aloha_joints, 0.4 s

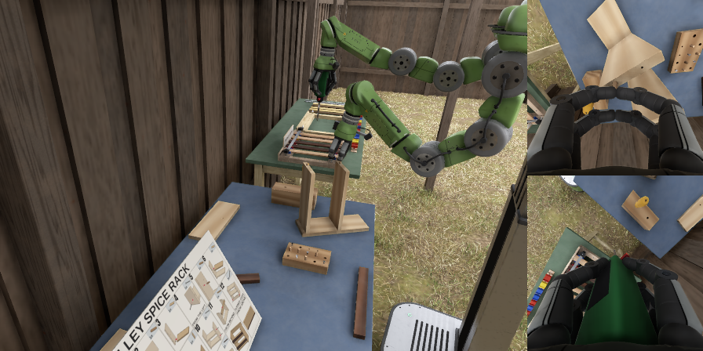R joints -4 62 29 25 121 148 72, 703 -155 459, 6 2 -100, 61 79 5, 18, tips 19 -16 145, 18 18 145, -18 18 145, -18 -18 145. L joints -13 2 36 89 110 156 37, 529 109 282, 21 1 -98, -5 100 0, 0, tips 18 7 129, 18 -6 129, -18 -6 130, -18 7 130. Torso joints 844. Base. Camera 200 1313 790, 42 -80 -43, -88 -48 3
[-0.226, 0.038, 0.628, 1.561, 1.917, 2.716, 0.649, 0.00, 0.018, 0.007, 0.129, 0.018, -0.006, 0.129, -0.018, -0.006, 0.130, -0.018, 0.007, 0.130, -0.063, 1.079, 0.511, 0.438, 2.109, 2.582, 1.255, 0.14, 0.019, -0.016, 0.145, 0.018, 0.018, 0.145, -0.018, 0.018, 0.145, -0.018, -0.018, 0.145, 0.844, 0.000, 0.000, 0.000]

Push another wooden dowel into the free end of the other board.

[-0.224, 0.073, 0.487, 1.612, 2.032, 2.585, 0.763, 0.00, 0.018, -0.016, 0.111, 0.018, 0.027, 0.100, -0.018, 0.026, 0.100, -0.018, -0.025, 0.100, -0.063, 1.103, 0.479, 0.437, 2.121, 2.567, 1.267, 0.02, 0.018, 0.013, 0.129, 0.019, -0.024, 0.119, -0.017, -0.024, 0.119, -0.017, 0.023, 0.120, 0.843, 0.000, 0.000, 0.000]
